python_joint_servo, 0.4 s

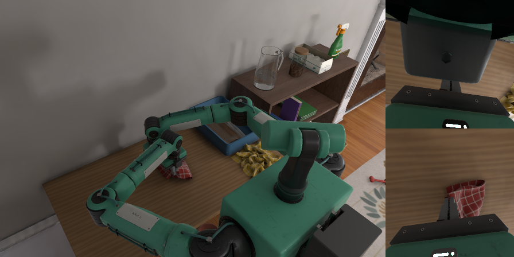R joints 89 5 -103 64 91 -83 -120, 678 21 80, 1 -10 -100, 1 -100 10, 2. L joints 76 21 -84 96 77 -86 73, 571 7 83, 1 -10 -99, -1 -100 10, 2. Torso joints 657. Base. Camera -177 554 1158, 57 -49 -66, -62 -78 4
right.servo_j([1.552, 0.079, -1.789, 1.124, 1.591, -1.444, -2.102])
right.gripper.move(0.002)
left.servo_j([1.321, 0.369, -1.467, 1.668, 1.350, -1.505, 1.277])
left.gripper.move(0.002)
torso.move(0.657)
base.move(0.000, 0.000, 0.000)

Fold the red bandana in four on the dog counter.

right.servo_j([1.600, 0.137, -1.745, 1.171, 1.631, -1.504, -2.123])
right.gripper.move(0.003)
left.servo_j([1.395, 0.327, -1.457, 1.695, 1.350, -1.544, 1.351])
left.gripper.move(0.000)
torso.move(0.656)
